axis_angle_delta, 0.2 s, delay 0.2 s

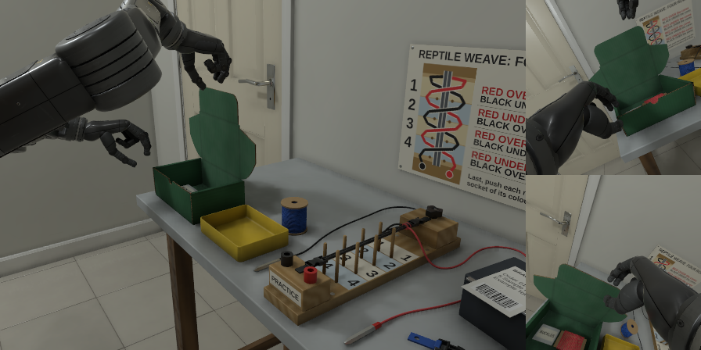R 622 -49 303, 33 22 -92, 94 -1 33, 26, tips 15 26 124, 24 68 125, 6 68 125, -10 40 66, -21 39 60. L 493 100 113, 49 -32 -81, -85 3 -53, 26, tips 15 -26 124, 23 -68 125, 7 -68 126, -10 -40 66, -22 -39 60. Base. Camera 160 -930 440, 53 78 -34, 82 -57 -1

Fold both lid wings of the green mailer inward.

right position: 2.1 -0.6 -0.4; rotation: 0.48 -0.77 0.42 3.6; gripper: 2.6; thumb: 0.0 0.0 0.0; middle: -0.1 -0.1 0.0; ring: 0.0 0.0 0.1; little: 0.1 0.0 0.0
left position: 0.7 -1.4 -1.3; rotation: -0.54 -0.83 0.16 3.6; gripper: 2.7; thumb: 0.0 0.0 0.0; ring: 0.0 0.0 0.0; little: 0.1 0.0 0.0
base: 0.0 0.0 0.0
